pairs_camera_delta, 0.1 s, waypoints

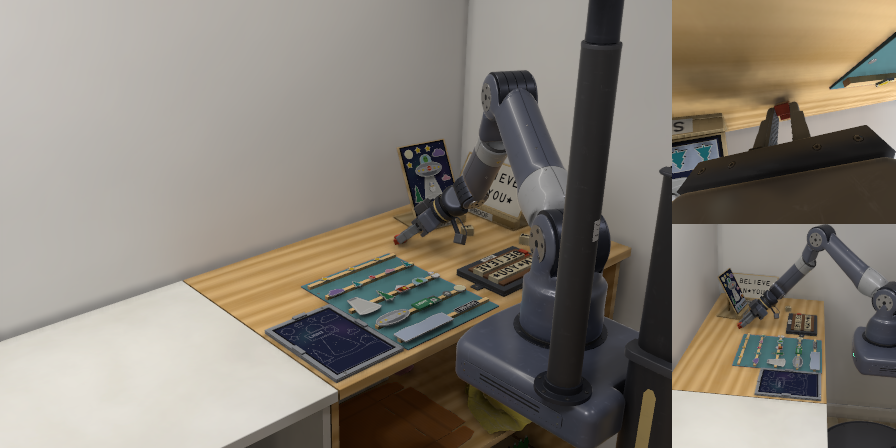R 171 31 2014, -66 49 58, -46 35 -82, 19. Base. Camera 844, -1 -92 -39

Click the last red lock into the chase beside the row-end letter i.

position x=+2 y=+6 z=+0 rotation rx=-0.4 ry=+0.0 rz=-0.3 grip=-5 | base forward=+0 left=+0 turn_left=+0.0
